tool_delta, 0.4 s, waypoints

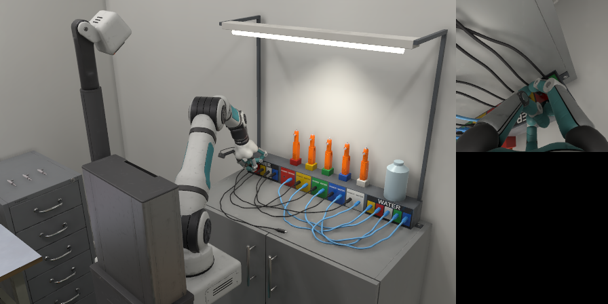R 72 828 1751, 24 94 26, 63 -35 70, 39, tips 0 28 100, 5 -3 143, 16 22 108, -16 22 108, -8 -3 143. Base. Camera 875, -1 39 92, 100 3 0

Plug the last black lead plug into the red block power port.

R501509500491500500500t500500499i487504490m500500501r500500500l513505491 B500500500
